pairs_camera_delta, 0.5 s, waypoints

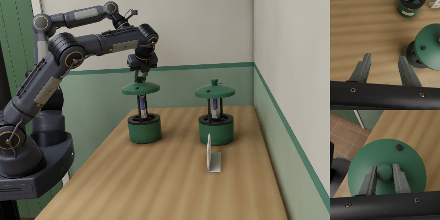R -104 -132 1437, -17 62 76, 92 -17 34, 26. L -117 -279 1602, 59 81 0, -39 28 -88, 46. Camera 526, -8 -96 -27

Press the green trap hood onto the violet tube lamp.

R: position x=+1 y=+4 z=+0 rotation rx=+0.0 ry=+0.0 rz=+0.0 grip=-26 | L: position x=+0 y=+0 z=+0
